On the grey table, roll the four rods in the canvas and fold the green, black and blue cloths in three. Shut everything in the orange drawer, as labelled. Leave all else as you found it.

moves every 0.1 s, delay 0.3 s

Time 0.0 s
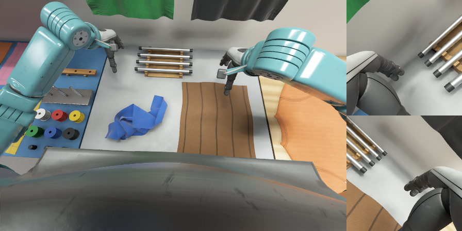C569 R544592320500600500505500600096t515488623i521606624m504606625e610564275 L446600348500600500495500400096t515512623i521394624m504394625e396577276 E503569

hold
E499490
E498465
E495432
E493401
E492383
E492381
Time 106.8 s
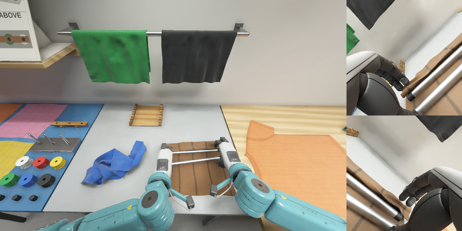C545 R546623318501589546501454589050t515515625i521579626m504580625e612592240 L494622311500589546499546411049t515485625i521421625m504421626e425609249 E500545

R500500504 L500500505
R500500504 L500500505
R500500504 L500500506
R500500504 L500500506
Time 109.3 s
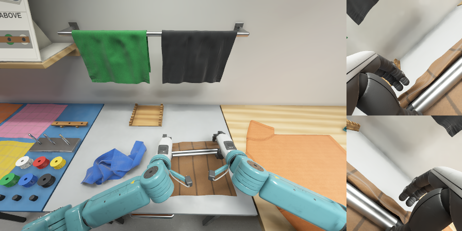C545 R546623325501593537501463593050t515514625i521579626m504580625e610591248 L494623321500593537499537407050t515485625i521421625m504421626e427606256 E500545

R500500500490500500500 L500500500491500500500
L500500500494500500500
R500500500498500500500
hold
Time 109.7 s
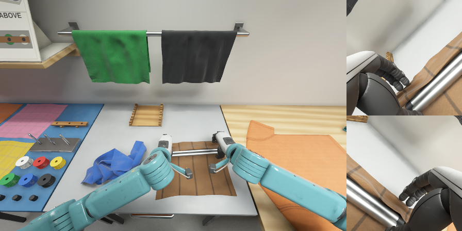C545 R546623324500597523501477597050t515514625i521579626m504580625e609589252 L494623321500597522499522403050t515485625i521421625m504421626e429606259 E500545

hold
hold
L500501501
R500501501
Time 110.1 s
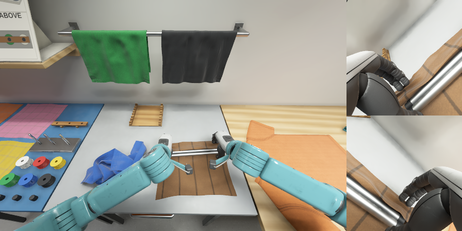C545 R546623324500599517501483599050t515514625i521579626m504580625e609589254 L494623321500599517499517401050t515485625i521421625m504421626e431605260 E500545

R500502501 L500502501
R500502500 L500502501
R500502500500501500500 L500502500
R500502500 L500502500
R500502499 L500502499
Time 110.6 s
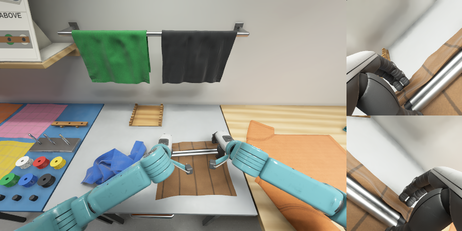C545 R546624324500599517501483599050t515514625i521579626m504580625e609589254 L494624321500599517499517402050t515485625i521421625m504421626e431605260 E500545

R500502497 L500502497
R500501496 L500502496
R500501496 L500502495
R500502496 L500502495m499500500
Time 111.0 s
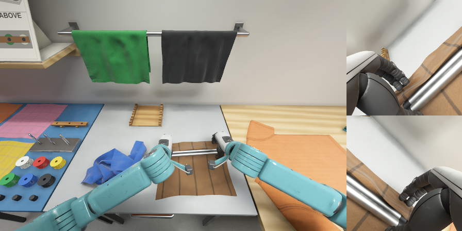C545 R546625324500599517502483599050t515514625i521579626m504580625e608589254 L494625321500598517499517402050t515485625i521421625m504421626e431605260 E500545

R500502495m500499500 L499502496
R500502495 L499502496
R500502495m501499500 L500502495
R500503495 L500502495
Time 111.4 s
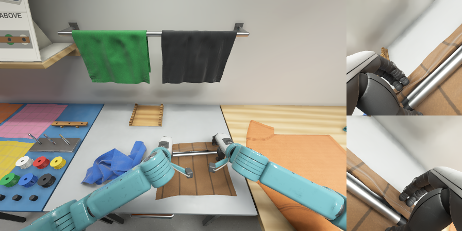C545 R546625322500598518502482598050t515514625i521579626m504580625e609590253 L494625319500598518499518402050t515485625i521421626m504420625e430606259 E500545

R500503496 L500502496i501500500
R500502496 L500503496
R500502495m500500501 L500503495
R499502495 L500502495m500501500
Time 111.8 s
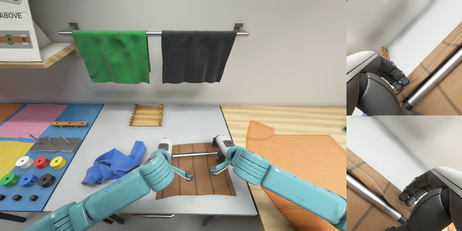C545 R546625320500598518502482598050t515514625i521579626m505579625e609590251 L494625317500598518499518402050t515486625i521421626m504420625e430607258 E500545

R499502495i500500499 L499503495
R500502496m499500500 L499503495
R500502496 L500502495
R500501496 L500502496
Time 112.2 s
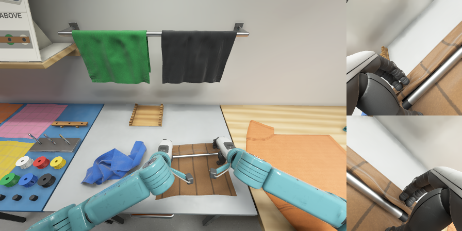C545 R546625318500598518502482598050t515514625i521579626m505579626e610590250 L494625315500598518499518402050t515486625i522420625m504420625e430607257 E500545

R500501496 L500502496
Ri500500501 Li499501499
L500501499
Li499500500
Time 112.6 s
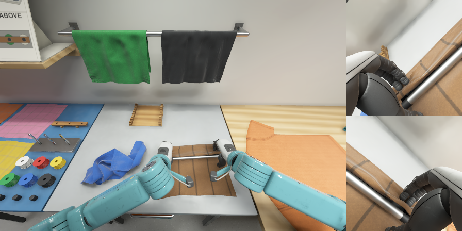C545 R546626316500598517502483598050t515515625i521579625m504579626e610590249 L494625313500598518499518402050t515486625i522420625m504421625e429607255 E500545

Rt499498499 L500501500
hold
Lm501500500
R500500500 Li501500500
